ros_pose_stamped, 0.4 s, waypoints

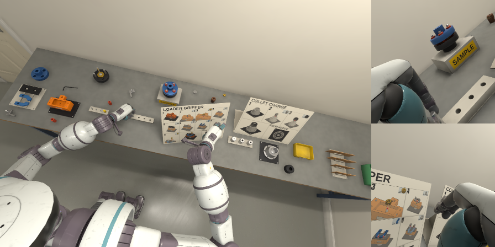R 568 -517 246, 30 -17 -94, 81 -48 35, 119, tips 21 -14 152, 30 130 154, 6 130 155. L 645 5 62, 29 -10 -95, -90 32 -31, 0, tips 22 -43 153, 25 -69 155, 9 -54 84. Base. Camera 231 -329 1169, 37 -3 -93, 20 -97 11
right_pose: {position: {x: 0.5675, y: -0.5174, z: 0.2459}, orientation: {x: 0.855, y: 0.489, z: 0.090, w: 0.150}}
right_gripper: {position: 0.1190}
right_thumb: {thumb_x: 0.0213, thumb_y: -0.0135, thumb_z: 0.1519}
right_index: {index_x: 0.0299, index_y: 0.1296, index_z: 0.1536}
right_middle: {middle_x: 0.0058, middle_y: 0.1303, middle_z: 0.1545}
left_pose: {position: {x: 0.6450, y: 0.0053, z: 0.0615}, orientation: {x: -0.570, y: 0.807, z: -0.127, w: 0.092}}
left_gripper: {position: 0.0000}
left_thumb: {thumb_x: 0.0216, thumb_y: -0.0435, thumb_z: 0.1528}
left_index: {index_x: 0.0252, index_y: -0.0691, index_z: 0.1549}
left_middle: {middle_x: 0.0089, middle_y: -0.0542, middle_z: 0.0844}
base: {forward: 0.0000, left: 0.0000, turn_left: 0.000}

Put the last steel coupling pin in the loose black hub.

right_thumb: {thumb_x: 0.0213, thumb_y: -0.0134, thumb_z: 0.1520}
right_index: {index_x: 0.0300, index_y: 0.1295, index_z: 0.1536}
right_middle: {middle_x: 0.0057, middle_y: 0.1302, middle_z: 0.1545}
left_pose: {position: {x: 0.6450, y: 0.0053, z: 0.0655}, orientation: {x: -0.570, y: 0.806, z: -0.127, w: 0.092}}
left_thumb: {thumb_x: 0.0225, thumb_y: -0.0528, thumb_z: 0.1502}
left_index: {index_x: 0.0263, index_y: -0.0606, index_z: 0.1523}
left_middle: {middle_x: 0.0090, middle_y: -0.0553, middle_z: 0.0795}
base: {forward: 0.0000, left: -0.0001, turn_left: 0.000}
